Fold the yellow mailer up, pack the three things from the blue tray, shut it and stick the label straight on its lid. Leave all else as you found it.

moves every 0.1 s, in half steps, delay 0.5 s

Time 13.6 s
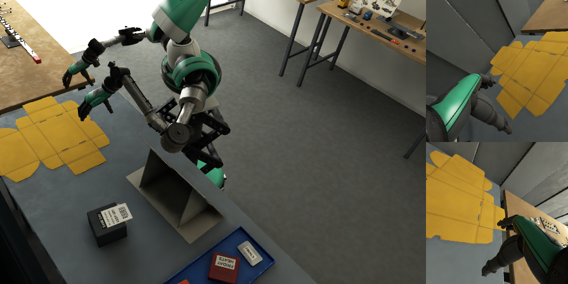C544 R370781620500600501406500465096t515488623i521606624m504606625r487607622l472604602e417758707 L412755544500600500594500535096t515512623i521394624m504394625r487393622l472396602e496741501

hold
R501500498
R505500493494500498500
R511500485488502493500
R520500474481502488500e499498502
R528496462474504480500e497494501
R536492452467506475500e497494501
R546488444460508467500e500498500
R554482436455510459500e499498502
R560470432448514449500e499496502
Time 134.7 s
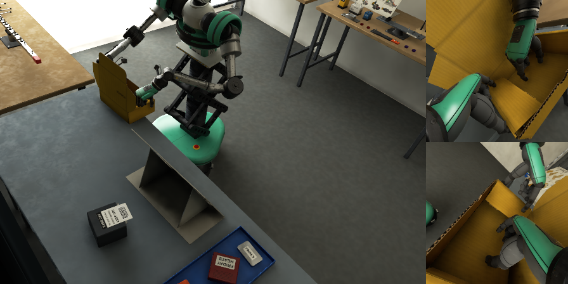C544 R419807628499600499572500430041t516508624i515585626m506543574r490541566l479539559e422766722 L447794608487599494590515542066t515510623i515402626m506457574r490460566l478461559e558769626

hold
hold
Ri500493500
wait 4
Li500507502
hold
hold
Rt504518500 Lt502499500
Li499505501
Lt501494503i499507502
L500512496502502494500t499487502i499507500
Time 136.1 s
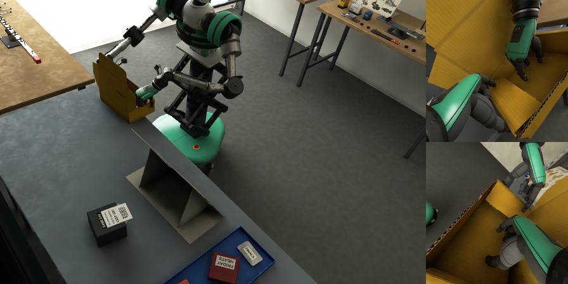C544 R419807628499600499572500430041t516508624i515585625m506543574r490541566l479539559e422766722 L447794608487599494590515542065t515510623i515402626m506457574r490460566l478461559e558768626

L503512499503506493500t499483501i499509499
Rt504518499 L504514500504510491500t501488500i500507499
L506514502504512491500t501490500
L506512502504512491500t502488500i500513500
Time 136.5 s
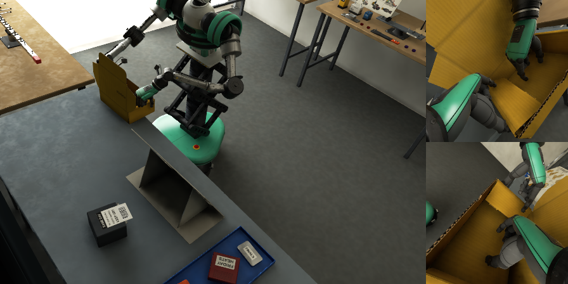C544 R419807628499600500572500430041t516508625i515585625m506543574r490541566l479539559e422766722 L447794608487599494590515542065t516509623i516402626m506457574r490460566l478461559e559768626

L506512502504512491500t502488500i500516501
L501512498504512491500t502490500i500516501
Rt504517499 L498512495505512489500t502497500i500515501
L495512491505512489500t502498500i500513500
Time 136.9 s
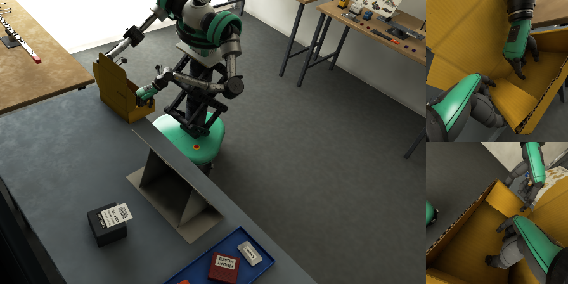C544 R419807628499600500572500430041t516508625i515585625m506543574r490541566l479539559e422766722 L448795609489599496593511536050t514494624i515403625m506457574r490460566l478461559e559767625

L495512491505512489500t502502500i500512500
L495512491503512488500t501497500i500503500
L495512491504512486500t502480497i501518498m500500498r500500498l501500499
Rt504516499 L493514491505514485500t503464491i503533493m500500497r500500497l501500497
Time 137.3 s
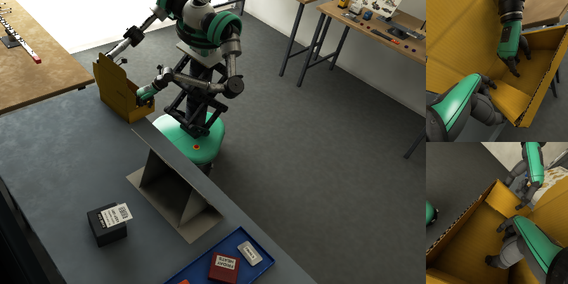C544 R419807628499600500572500430041t516508625i515585625m506543574r490541566l479539559e422766722 L449795610493600498596507528039t513488625i515411625m506457574r490460566l478461559e559766625

L495514491504516482500t504461488i504539489m500500497r500500497
L492512494502516481500t506466489i503529490m500500497r500500497l501500497
L491512492502516481500t507471491i501519493m500500497r500500497
Ri501494500 L491514492502516479500t507479495i499510497m500500497r500500497l500500498
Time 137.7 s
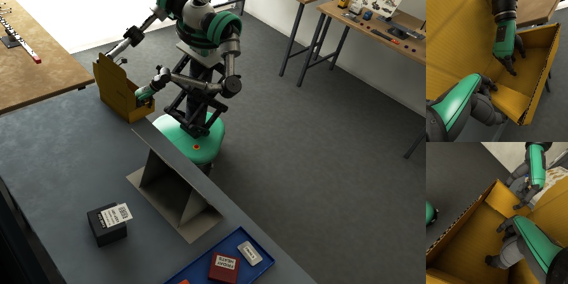C544 R419807628499600500572500430041t516508625i515585625m506543574r490541566l479539559e422766722 L448796610500600500598500518032t514484624i516418625m506456574r490460565l478461559e554765623

L493516491502518479500t507487497i499501500m500500497r500500497l500500498
L491520490499522478500t504491499i499499501m500500497l500500498
R498546504502500496500 L491522490497526477500t503494499i499496502m500500497r500499497l500499498
L489522491495528476500t503496499i499496501m500500497r500499498
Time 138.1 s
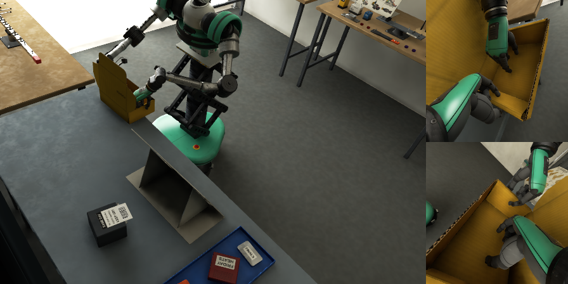C544 R419807628499600499572500430041t516508624i515585625m506543574r490541566l479539559e422766722 L448797610511599500599489507011t511473623i518438623m506456570r490460562l479460556e549764622

L491520492497530477500t502497500i499496501m500499499r500498500
L491516492497532477500t501499500i499497500m500500501l500500501
L492516494495532476500t500499500i499497500m500500503r500499503l500500502
L491518496493530477500m500500504r500500503l501501503
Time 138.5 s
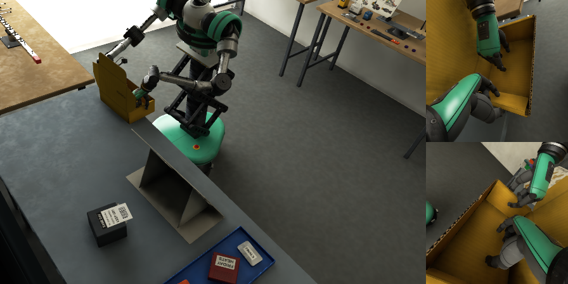C544 R419807628499600499572500430041t516508624i515585625m506543574r490541566l479539559e422766722 L448797610524597498597476492014t513475624i517436624m506456566r490460559l479460553e542762621

L493520497492526479500t500499500m500500504r500501503l501501503
L492522499493524482500i500500501m500500503r500501503
L494526499493524482500m500500503l500500502
L494524498496516485500
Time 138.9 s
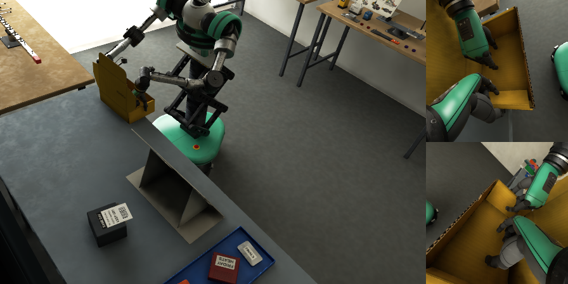C544 R419807628499600499572500431041t516508624i515586625m506543574r490541566l479539559e422766722 L447799609537592488588461472018t514476624i516429625m506456565r490458558l478459553e532759621

L495520496r499500501e488494502
L496518494500502496500m500500501l500500501
Rt504515499i501493500 Lt498487499i501504499r500500501
Lt497483498i501509499m500500499r500500499l500500499
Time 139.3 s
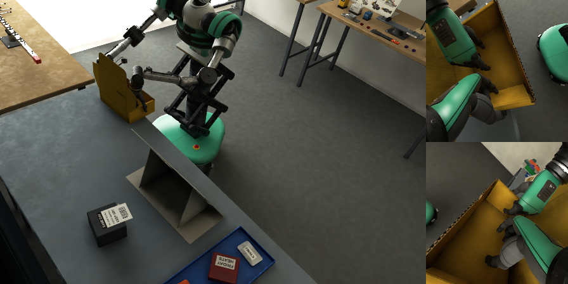C544 R419807628499600499572500431041t516508624i515586625m506543574r490541566l479539559e422766722 L447801609545586475576449459027t515483625i515426625m506456570r491459562l479461556e524756622

Lt498476496i502514497m500500497r500500497l500500498
Lt499464492i504526493
Lt501453484i505539485m500500497r500500497l501499498
Ri501493501 L498518495t501453483i505541483m500500497r500499497l501499498
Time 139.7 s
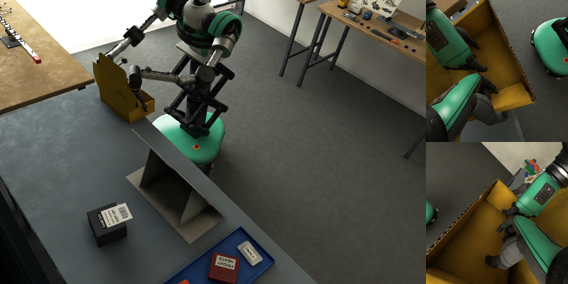C544 R419807628499600499572500431041t516508624i515586625m506543574r490541566l479539559e422766722 L446801609546584471571445456031t516486625i515425626m506456572r490459563l479460558e521754623

L496520494t504457484m500500497l501499498
Rt504516500 Lt504464486i501521489m500500497r500499497l500499498
Rt504516500 Li501517491m500500497l500500498
L491522496r500499498l500500498
Rt504516500 Li501518491m500499498l500499498
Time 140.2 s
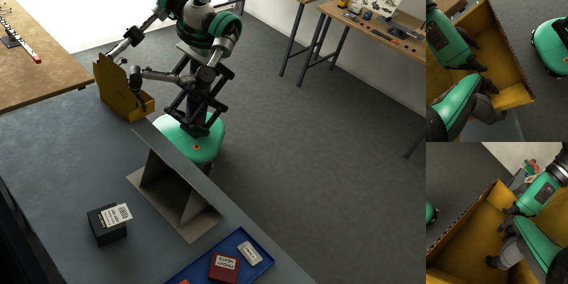C544 R419808628499600499572500431042t516508624i515585625m506543574r490541566l479539559e422766722 L447801609546584471572446456020t516479623i518430625m506456569r490459561l478460555e522754622

Lr500499499
L491522496
Ri502494500 L492522492496498494500
L494520489497498497500
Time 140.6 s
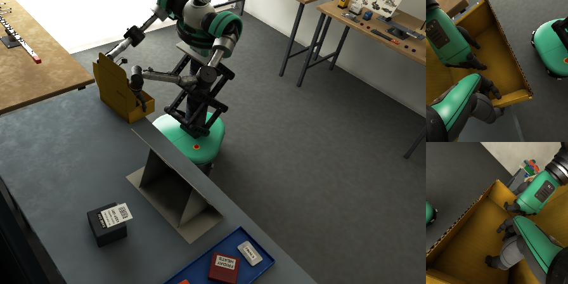C544 R420807628499600499572500430041t516508624i514584626m506543574r490541566l479539559e422766722 L448801608545585472572447456005t516471622i520446620m506456564r490458557l479459552e523755622

L497518486498498499500
L500518485500498500500
Ri502494501 L500518485
hold
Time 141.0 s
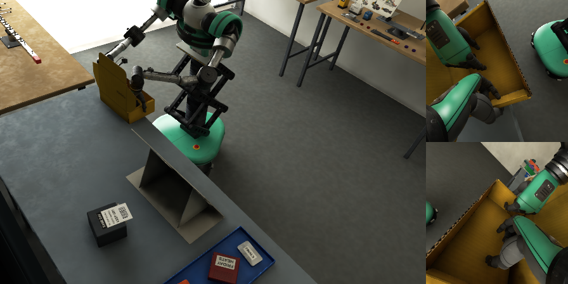C544 R419807628499600499572500430040t515508624i514585626m506543574r490541566l479539559e422766722 L448801609544585473572448455006t514471622i517445621m506455563r490457556l478458551e523755622

hold
Ri502493500
Rt504513499 L497520486495498496500t505471488i503519491
L497520486502498505500t504478492i502513495
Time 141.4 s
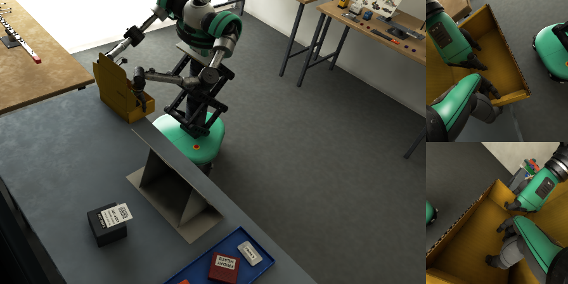C544 R419807628499600499572500430040t516509624i515586625m506543574r490541566l479539559e422766722 L448801609541588476575453453003t514467621i517445621m506455563r490457556l478458551e526756621

L500520485510498517500t504483495i501508497
L502520486515498526500t503487497i500504499
Rt503513500i502493500 L501520487516498529500t502490498i499501500
L503518488518498530500t502491498i499498501
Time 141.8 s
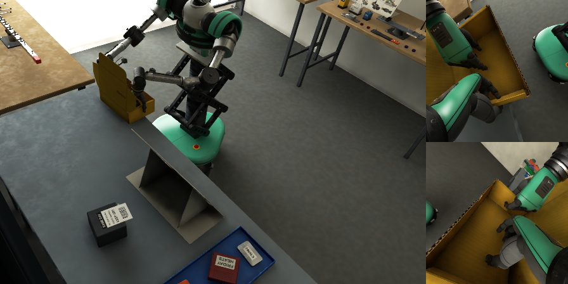C544 R419807628499600499572500430040t516510624i515586626m506543574r490541566l479539559e422766722 L448801608540588476575453453002t514467621i517444621m506455563r490457556l478458551e526756621

L506518487520498530500i499495502
Rt503512500i501492500 L506520485516498522500t502490497i500497501
L507522483510496511500t502490497i500498500
Ri501491500 Li500499500
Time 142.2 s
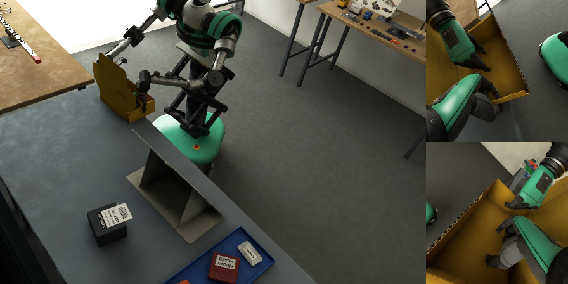C544 R419807628499600499572500430040t517509624i515586625m506543574r490541566l479539559e422766722 L448801608526595484581469450002t515467622i518446621m506454562r490457556l478458551e532758621

Lt501489497
Rt503511500
Ri501491500 Li499499500
hold
